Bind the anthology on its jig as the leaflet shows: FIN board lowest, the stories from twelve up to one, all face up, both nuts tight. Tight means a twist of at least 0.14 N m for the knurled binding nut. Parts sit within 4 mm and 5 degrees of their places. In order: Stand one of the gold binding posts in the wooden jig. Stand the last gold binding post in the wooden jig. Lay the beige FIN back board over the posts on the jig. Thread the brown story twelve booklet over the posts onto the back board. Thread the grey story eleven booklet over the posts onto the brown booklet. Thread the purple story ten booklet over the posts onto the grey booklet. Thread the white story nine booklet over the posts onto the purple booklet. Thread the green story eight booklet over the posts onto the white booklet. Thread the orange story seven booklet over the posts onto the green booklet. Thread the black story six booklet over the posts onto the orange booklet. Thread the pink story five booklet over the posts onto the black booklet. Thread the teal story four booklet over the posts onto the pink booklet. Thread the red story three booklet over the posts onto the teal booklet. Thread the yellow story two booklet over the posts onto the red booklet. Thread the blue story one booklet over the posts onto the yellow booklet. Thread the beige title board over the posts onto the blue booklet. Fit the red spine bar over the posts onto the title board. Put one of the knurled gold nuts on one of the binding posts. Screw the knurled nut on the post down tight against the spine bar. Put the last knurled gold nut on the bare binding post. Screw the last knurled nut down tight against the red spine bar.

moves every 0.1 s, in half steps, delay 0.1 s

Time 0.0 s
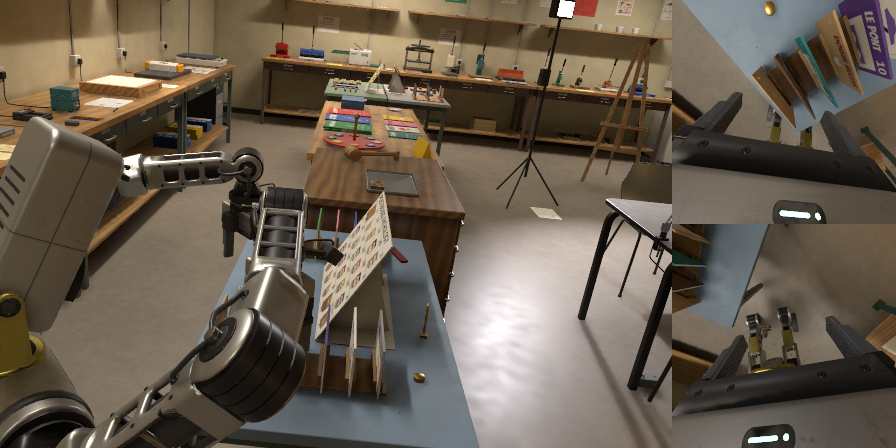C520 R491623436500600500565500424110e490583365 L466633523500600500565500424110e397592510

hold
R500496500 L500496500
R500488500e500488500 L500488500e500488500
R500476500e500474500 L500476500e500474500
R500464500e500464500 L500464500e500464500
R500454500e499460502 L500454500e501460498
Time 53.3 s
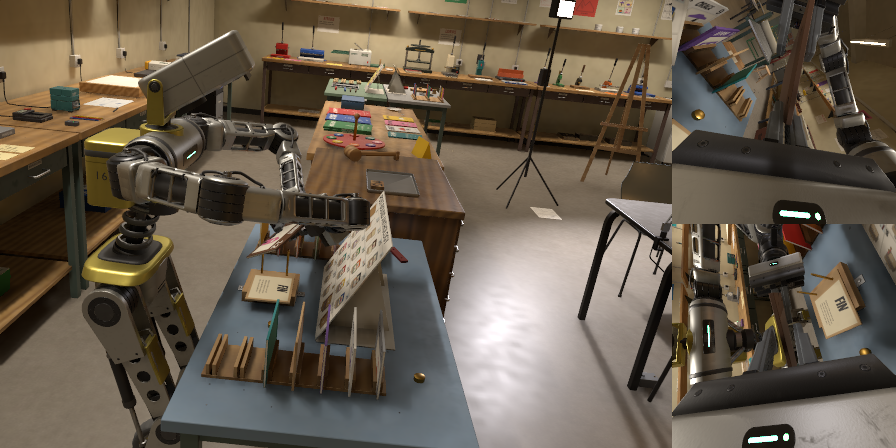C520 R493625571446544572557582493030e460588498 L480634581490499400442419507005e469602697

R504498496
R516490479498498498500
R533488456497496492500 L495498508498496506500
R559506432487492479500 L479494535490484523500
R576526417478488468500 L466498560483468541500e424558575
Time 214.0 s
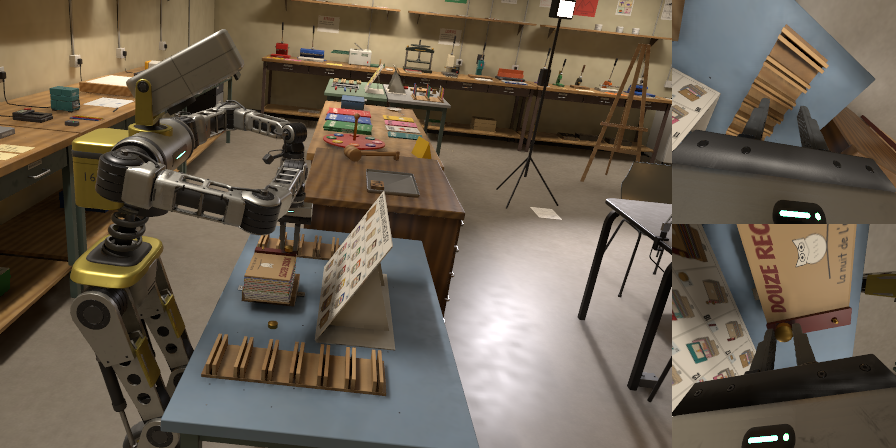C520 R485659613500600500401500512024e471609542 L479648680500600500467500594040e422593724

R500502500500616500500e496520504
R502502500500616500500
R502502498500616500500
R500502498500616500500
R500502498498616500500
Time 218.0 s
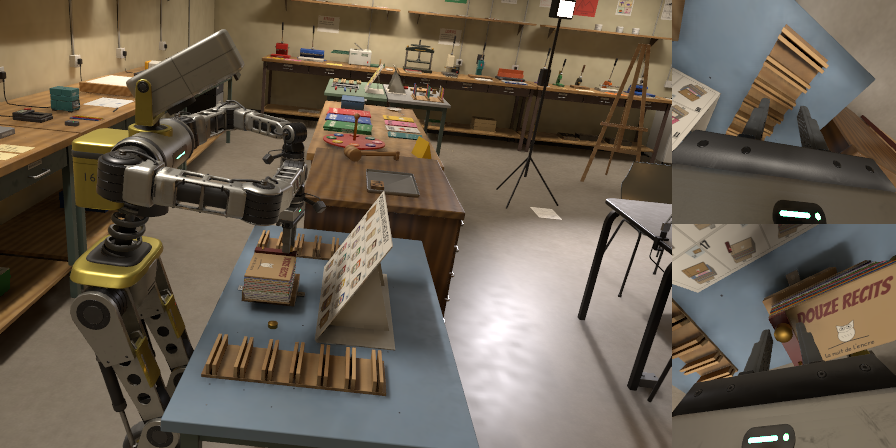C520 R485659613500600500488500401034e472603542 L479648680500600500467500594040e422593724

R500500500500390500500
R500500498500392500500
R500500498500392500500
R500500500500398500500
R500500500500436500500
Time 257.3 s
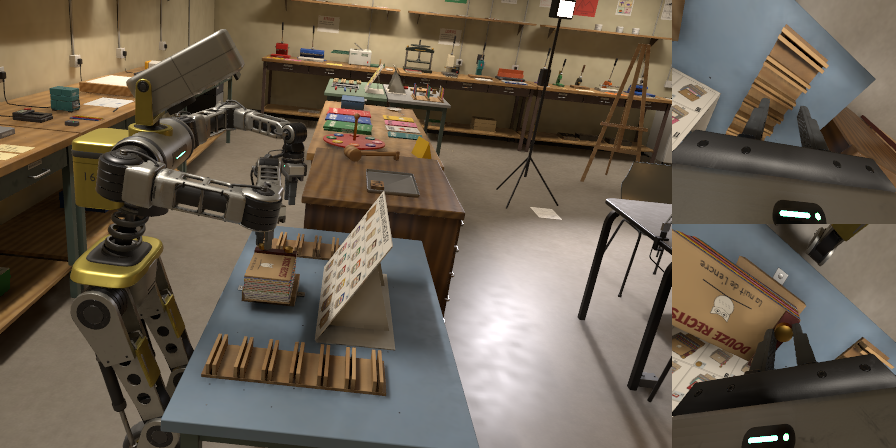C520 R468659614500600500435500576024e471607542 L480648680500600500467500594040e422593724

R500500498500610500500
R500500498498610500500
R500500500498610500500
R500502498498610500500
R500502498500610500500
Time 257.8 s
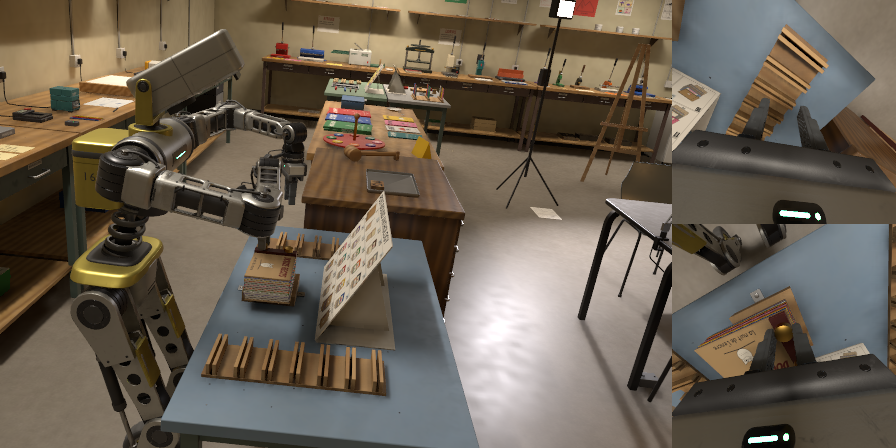C520 R468659614500600500534500594024e471610542 L479648680500600500467500594040e422593724

R498500500500608500500
R498500500498602500500
R500500500500564500500
R500500500
R500500500500502500500
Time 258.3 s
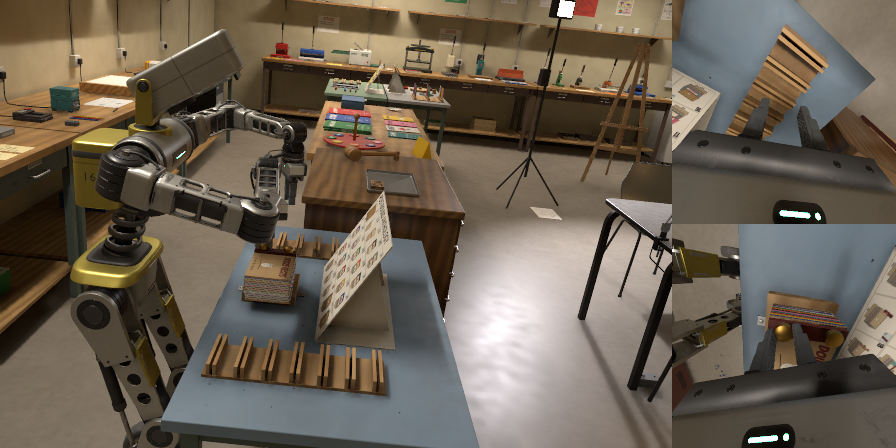C520 R468659613500600500595500532024e470614542 L479648680500600500467500594040e422593724

hold
R500500500500492500510
R500500500500454500500
R500500500500412500500
R500500502500394500500
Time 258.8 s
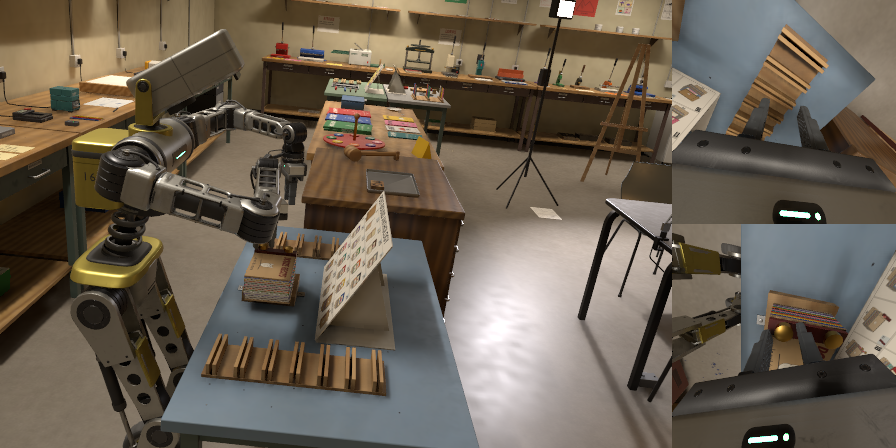C520 R468659613500600500589500545034e470613542 L479648680500600500467500594040e422593724

R502500500500392500500
R500500500500390500500
R500500500500390500500
R500500500500390500500
R500500502500392500500
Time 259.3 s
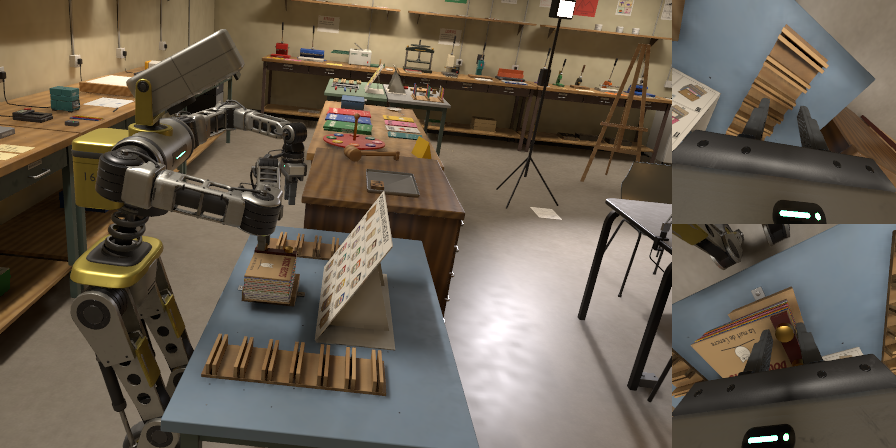C520 R468659613500600499506501600034e471609542 L479648680500600500467500594040e422593724

R500500502500392500500
R500500500500390500500
R500500500500390500500
R500498500500390500500
R500500500500390500500
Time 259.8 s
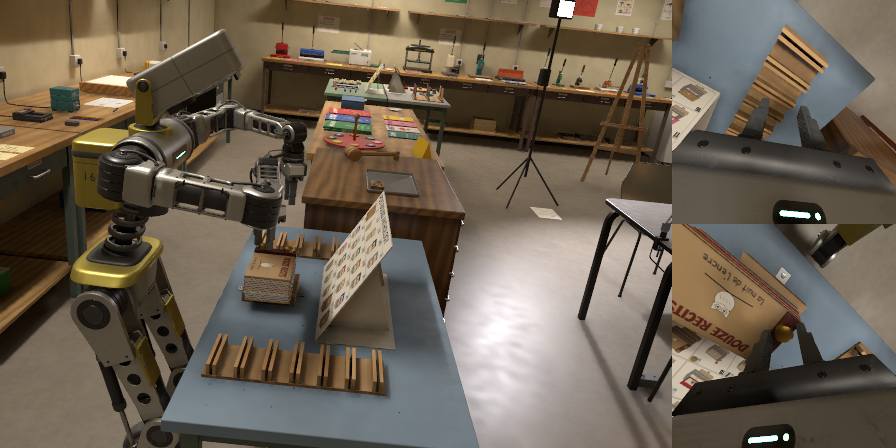C520 R468659614501600500417501556034e472605542 L479648680500600500467500594040e422593724

R500500500500392502500
R500500500500392502500
R500500500500390500500
R498500500500390500500
R498500500500390500500
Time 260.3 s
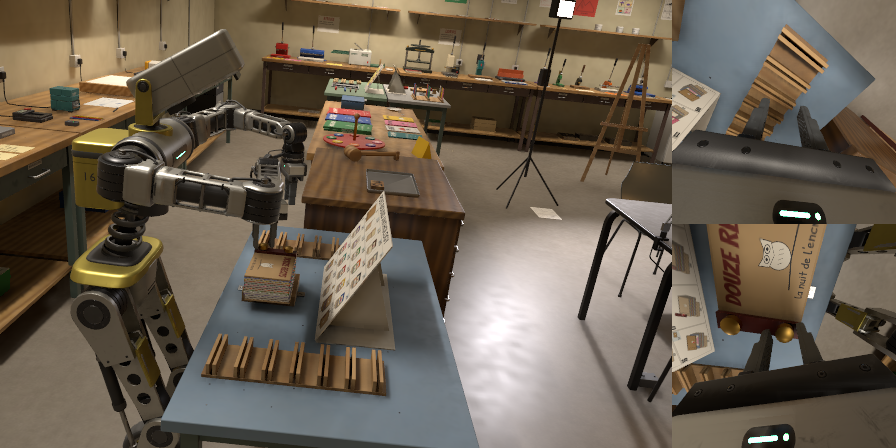C520 R468659614500600500410500456034e472603542 L480648680500600500467500594040e422593724

R500500500500390500500
R500500500500392500500
R500500500500392500500
R500500500500390500500
R500500498500390500500
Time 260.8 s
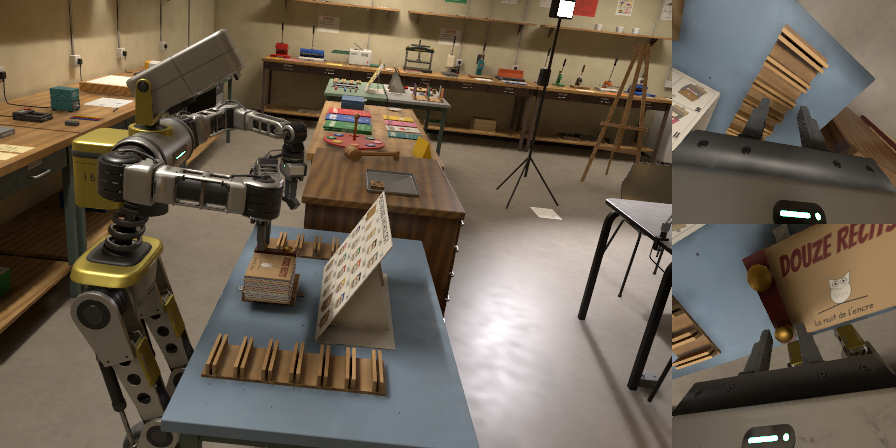C520 R467659614500600500493500400034e472601542 L479648680500600500467500594040e422593724

R500500498500390502500
R500500500500390502500
R500500500500392500500
R500500500500392498500
R500500500500398500500
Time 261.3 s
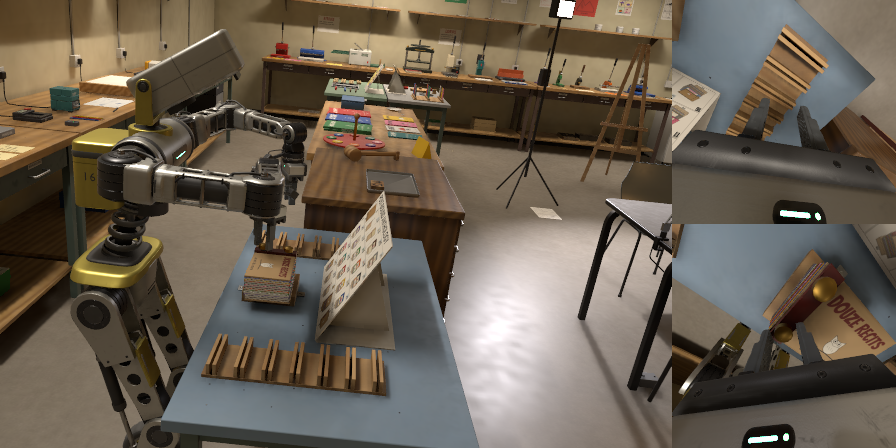C520 R468659613499600500583501444034e472599541 L480648680500600500467500594040e422593724

R500500500500436500500
R500500500500478500500
hold
hold
R500500500500548500466
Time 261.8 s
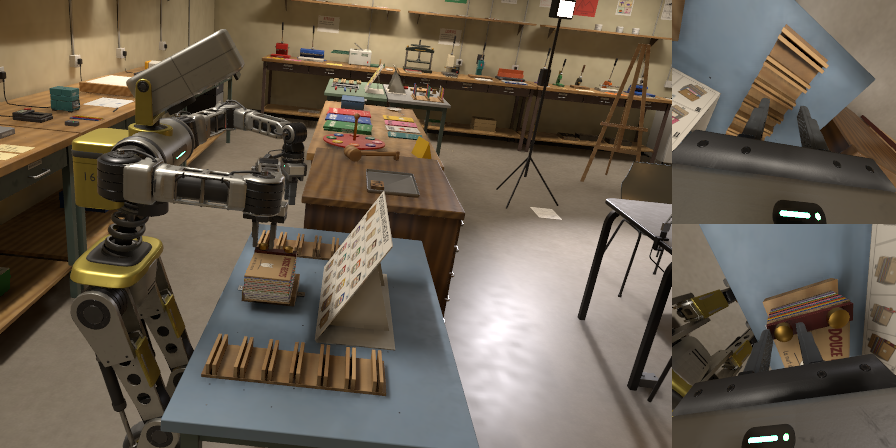C520 R467660613499600500600501491034e472599542 L479648680500600500467500594040e422593724

R500500500500594500500
R500500500500608500500
R500500500500608500500e500510502
R500500500500610500500
R500500500500610500500
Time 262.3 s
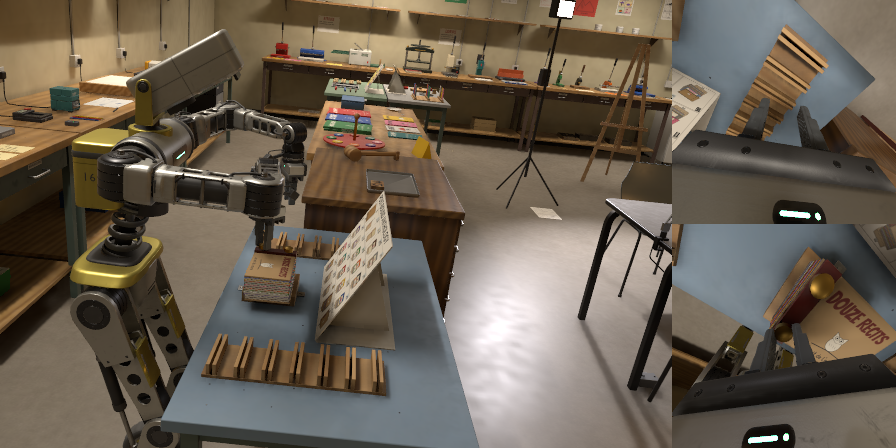C520 R467660614500600501565501424024e472600541 L479648680500600500467500594040e422594724

R500500500500610500500
R500500500498610500500
R502500500498610500500
R500500500500610500500
R500500500500610500500e498514500
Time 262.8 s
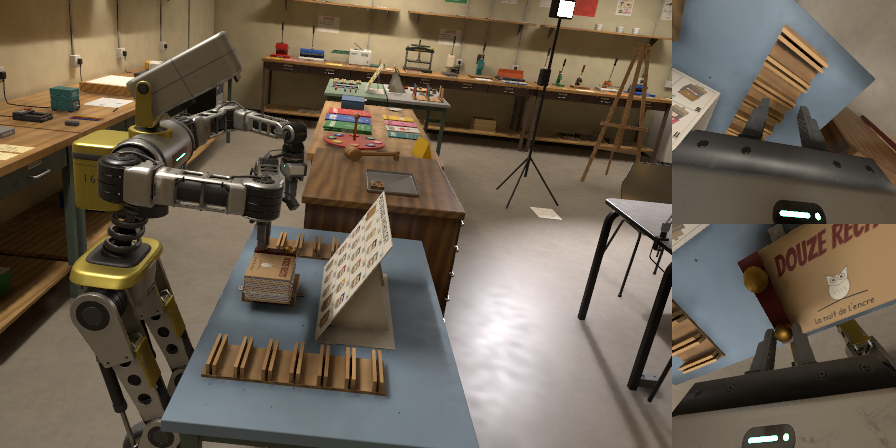C520 R467660614500600500467500406024e472601541 L479648680500600500467500594040e422594724

R500500500500608500500
R500500500500608500500
R500500500500610500500
R502500500498610500500
R502500500498610500500
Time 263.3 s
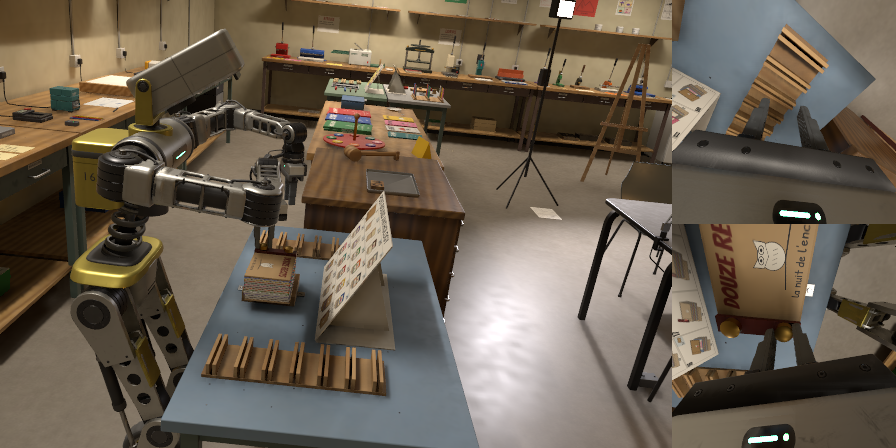C520 R468660614500600500402500482024e472604541 L480648680500600500467500594040e422593724

R500500500500610500500
R500500500500610498500
R500500500500610498500
R502500500500608500500
R502500498500608500500
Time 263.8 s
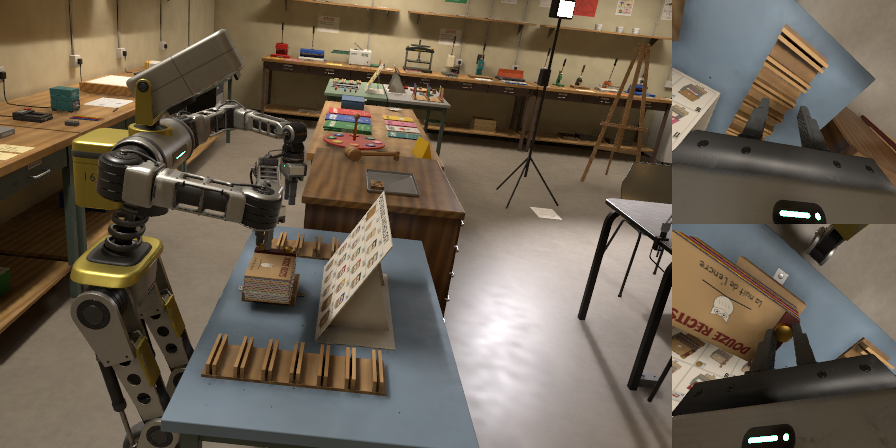C520 R468660614500600500435500576024e471607542 L479648680500600500467500594040e422593724

R500500498500610500500
R500500498498610500500
R500500498498610500500
R500500500498610500500
R498500500500610500500e496520502
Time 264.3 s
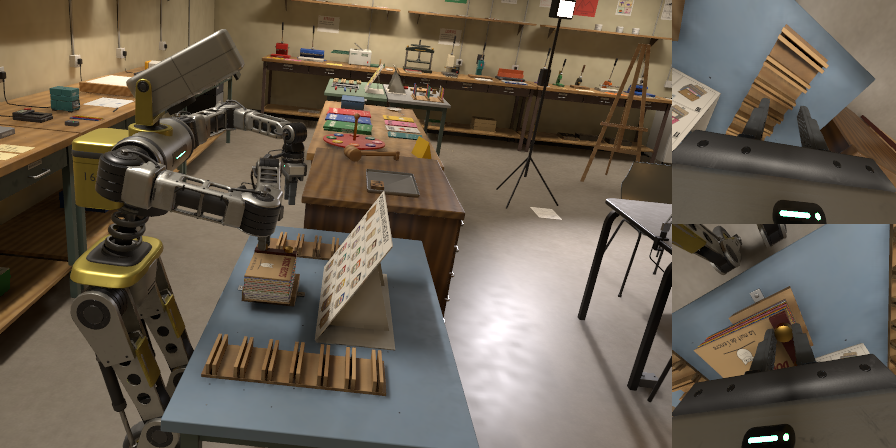C520 R468660614500600500533500594024e471610542 L480648680500600500467500594040e422593724

R498500500500610500500
R500500500500602500500
R500500500500562500500
R500500500500522500500
hold
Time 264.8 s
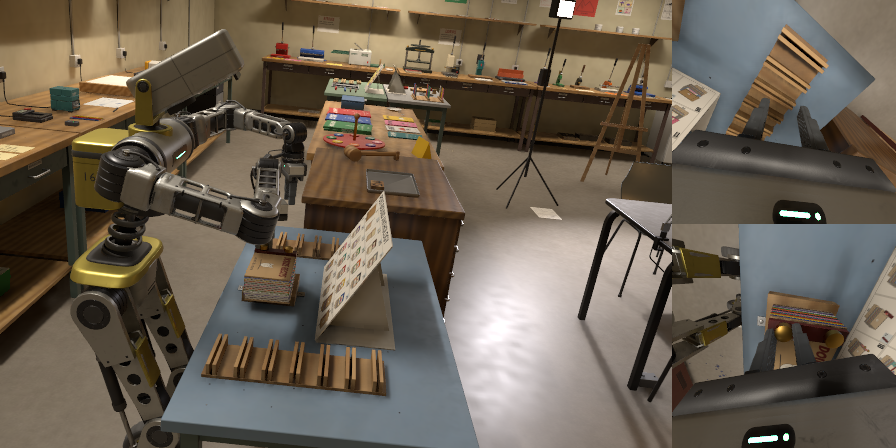C520 R468660613500600500595500533024e470614542 L479648680500600500467500594040e422593724

hold
R500500500500452500510
R500500500500406500500
R500500500500392500500
R500500500500390500500
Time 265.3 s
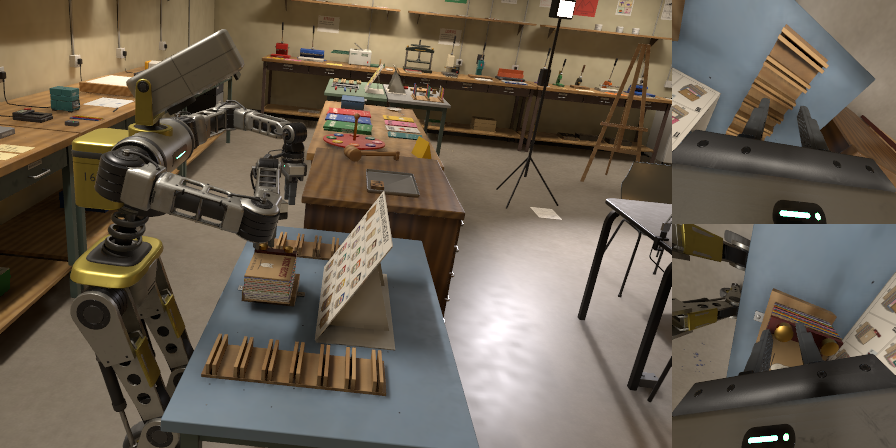C520 R468660613500600500579500562034e470612542 L480648680500600500467500594040e422593724

R502500500500390500500
R500500500500390500500
R500500500500390500500
R500500502500392500500
R500500502500392500500
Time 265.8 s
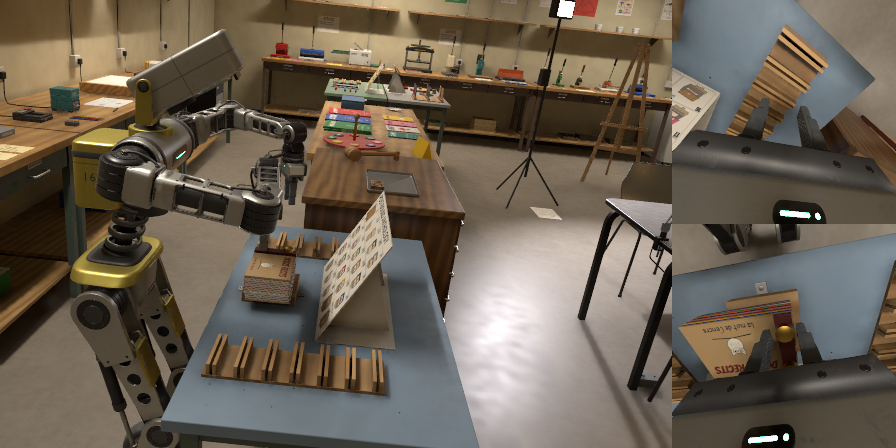C520 R468660613500600499485501599034e471608542 L479648680500600500467500594040e422593724

R500500500500390500500
R500500500500390500500
R500498500500390500500
R500500500500390500500
R498500500500390502500
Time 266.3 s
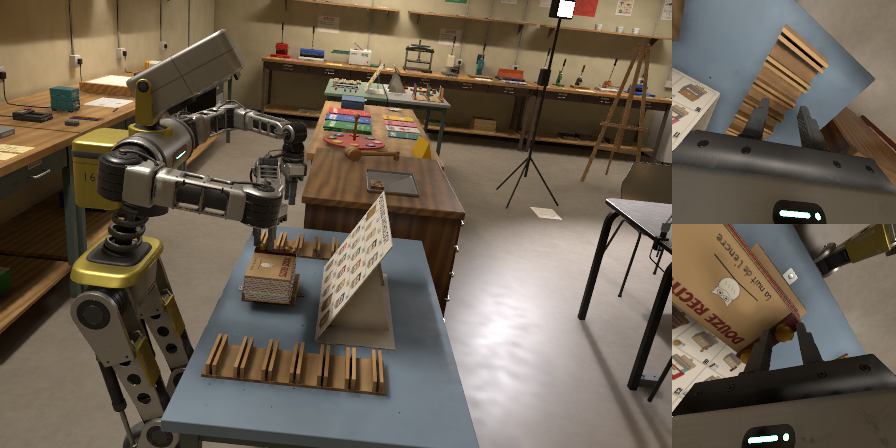C520 R468660614501600500407501537034e472605542 L480648680500600500467500594040e422593724

R498500500500392502500
R500500500500392500500
R500500500500390500500
R500500500500390500500
R500500500500390500500
